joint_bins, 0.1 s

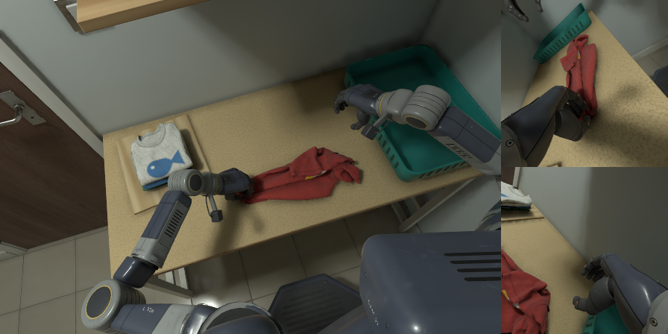R joints 56 70 -68 111 56 -73 27, 525 -175 1002, 19 7 -98, 92 33 20, 45, tips 15 17 124, 21 77 125, 4 77 125, -13 77 121, -27 80 109. L joints 57 68 -95 89 97 -59 -52, 468 158 816, 0 -1 -100, -23 97 -1, 9, tips 17 -44 118, 21 -66 123, 4 -69 123, -12 -70 122, -27 -72 109. Torso joints 531. Base. Camera 100 146 1687, 46 -5 -88, -26 -96 -9

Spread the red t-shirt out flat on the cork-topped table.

128 128 128 128 128 128 128 120 128 128 128 128 128 128 128 128 128 128 128 128 128 128 128 128 128 128 128 128 128 128 11 127 131 130 128 127 129 128 128 128 128 129 128 128 129 128 128 128 128 128
